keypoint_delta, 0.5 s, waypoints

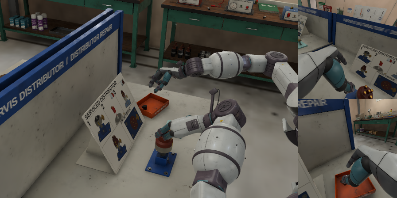R 94 865 1527, -60 74 -30, -46 0 89, 18, tips 21 31 153, 23 85 154, 9 54 93. L 134 733 961, -31 74 59, 88 -1 48, 53, tips 21 -7 153, 22 -108 155, 9 -54 93. Camera 1005, 4 53 85, 100 -8 0

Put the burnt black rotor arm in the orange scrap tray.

R507479504499500504503500496t500500499i500500500m500501499 L500500500500500501500500501t501501500i500500500m500500500
